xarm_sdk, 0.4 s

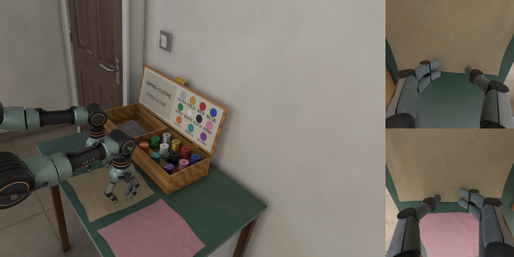R 594 -108 37, 0 0 -100, 100 -4 0, 33, tips 0 -26 145, 12 24 146, -12 24 147. L 602 94 37, 0 0 -100, -100 4 0, 46, tips 0 38 146, 12 -25 146, -12 -26 147. Base. Camera 269 -715 736, 63 60 -50, 74 -67 13
right.set_servo_cartesian([594.5, -107.7, 36.5, 179.7, -0.2, 87.7])
right.set_gripper_position(221)
right.move_thumb(0.0, -25.6, 145.3)
right.move_index(11.5, 24.1, 146.5)
right.move_middle(-11.5, 24.4, 146.9)
left.set_servo_cartesian([602.2, 94.4, 37.0, -179.9, 0.1, -92.4])
left.set_gripper_position(312)
left.move_thumb(0.0, 38.2, 145.8)
left.move_index(11.5, -24.8, 146.5)
left.move_middle(-11.5, -25.6, 146.7)
base.move(0.0, 0.0, 0.0)

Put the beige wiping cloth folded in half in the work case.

right.set_servo_cartesian([593.8, -108.2, 25.7, 179.7, -0.3, 87.7])
right.set_gripper_position(220)
right.move_thumb(0.0, -25.2, 145.3)
right.move_index(11.5, 24.2, 146.4)
right.move_middle(-11.5, 24.3, 146.6)
left.set_servo_cartesian([601.9, 95.0, 25.5, -179.6, 0.0, -92.3])
left.set_gripper_position(174)
left.move_thumb(0.0, 21.9, 142.7)
left.move_index(11.5, -16.5, 144.5)
left.move_middle(-11.5, -16.0, 144.5)
base.move(0.2, 0.2, 0.0)
